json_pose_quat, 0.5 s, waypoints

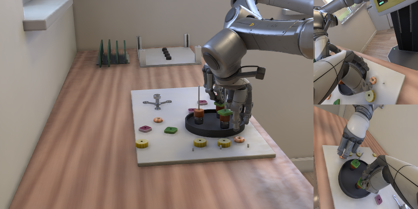R 556 -80 84, -3 1 -100, 79 61 -1, 0, tips 17 42 133, 25 58 134, 6 58 134, -11 44 66. L 542 72 66, 0 0 -100, 50 87 0, 36, tips 14 -25 134, 26 -77 135, 7 -77 135, -11 -43 71. Base. Camera 824 1085 473, -7 -94 -32, -100 8 -3
{"right": {"position": [0.556, -0.080, 0.084], "rotation": [0.016, -0.443, -0.896, 0.000], "gripper": 0.000, "thumb": [0.017, 0.042, 0.133], "index": [0.025, 0.058, 0.134], "middle": [0.006, 0.058, 0.134], "ring": [-0.011, 0.044, 0.066]}, "left": {"position": [0.542, 0.072, 0.066], "rotation": [0.001, 0.259, 0.966, 0.001], "gripper": 0.036, "thumb": [0.014, -0.025, 0.134], "index": [0.026, -0.077, 0.135], "middle": [0.007, -0.077, 0.135], "ring": [-0.011, -0.043, 0.071]}, "base": [0.000, 0.000, 0.000]}

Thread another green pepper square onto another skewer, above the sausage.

{"right": {"position": [0.556, -0.081, 0.088], "rotation": [0.019, -0.444, -0.896, 0.004], "gripper": 0.015, "thumb": [0.016, 0.032, 0.134], "index": [0.026, 0.069, 0.135], "middle": [0.007, 0.069, 0.135], "ring": [-0.011, 0.043, 0.071]}, "left": {"position": [0.543, 0.072, 0.066], "rotation": [0.000, 0.259, 0.966, 0.001], "thumb": [0.014, -0.024, 0.134]}}
